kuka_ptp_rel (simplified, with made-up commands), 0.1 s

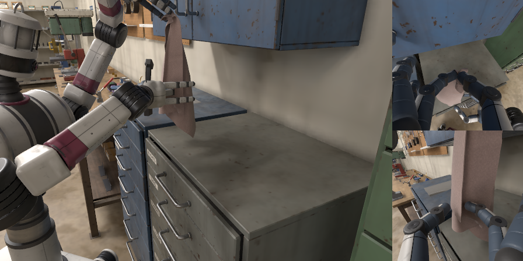R joints 105 18 106 91 -39 -32 48, 495 191 1288, -12 99 -11, 99 12 0, 25, tips 0 -22 145, 23 103 129, 0 20 147, -23 103 129. L joints 166 30 84 77 92 105 -30, 508 234 1522, 77 25 -59, 34 -94 5, 0, tips 0 9 145, 23 -78 145, 0 -7 148, -23 -78 145. Torso joints 184. Camera 875 -611 1489, -29 89 -36, 95 31 0

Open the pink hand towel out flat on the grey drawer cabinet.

R: GRIP(25.5)
